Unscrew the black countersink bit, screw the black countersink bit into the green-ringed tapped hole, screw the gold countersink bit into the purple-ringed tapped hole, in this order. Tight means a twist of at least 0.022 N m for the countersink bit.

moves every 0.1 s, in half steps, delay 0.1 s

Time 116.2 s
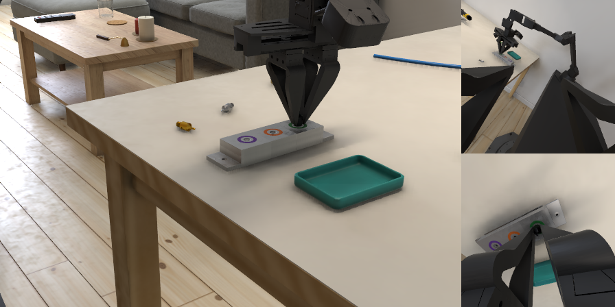C524 R521559415502600502598498520009 L424507439571509430433478429066

R500464510513600500500
R501464508510566500500
R502464507508534499500
hold
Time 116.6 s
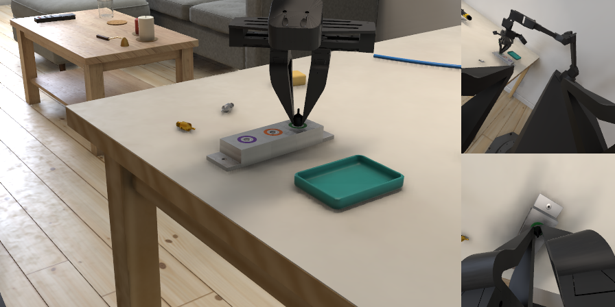C524 R521559416501600502598499479009 L424507439571509430433478429066

hold
R502464507507504498515
hold
hold
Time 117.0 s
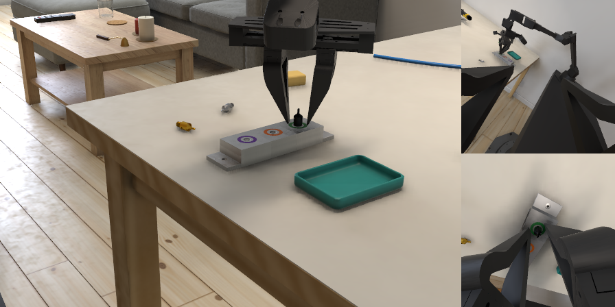C524 R521559416502600503596499474024 L424507439571509430433478429066

hold
R501460508
R495436512509496495500
R483410517515490494500
R450390529524470499500
R415386536532448506500
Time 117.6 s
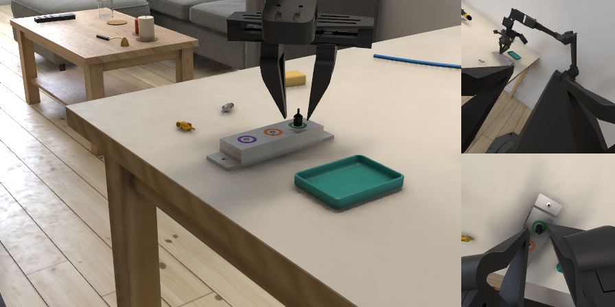C524 R519555416502600506598499478024 L424507439571509430433478429066

R392408543540424515500
R386436543545410521500
R398458538551408524500
R415472534555414522500
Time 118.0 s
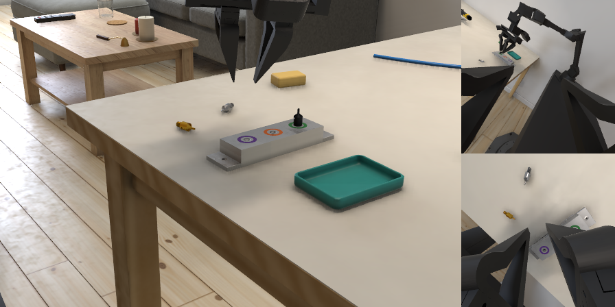C524 R502549422484596521596510527024 L425507439571509430433478429066

R430478528560424519500
R444486527560432516500
R461504519554448513500
R477522512542464512500
